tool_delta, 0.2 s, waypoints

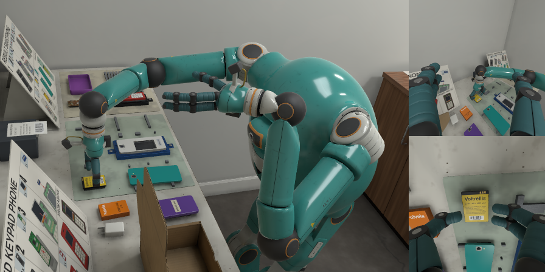R -240 817 1013, -2 100 -2, -31 2 95, 48, tips 0 -33 130, 12 32 131, -12 32 131. L -1 444 885, -92 7 39, 39 -1 92, 126, tips 0 75 145, 12 -74 147, -12 -74 147. Base. Camera 846, 5 54 84, 100 -10 0

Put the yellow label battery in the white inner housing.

R503499505498497500501t500500501i500500500m500500500 L500500500500500500500 B500500500
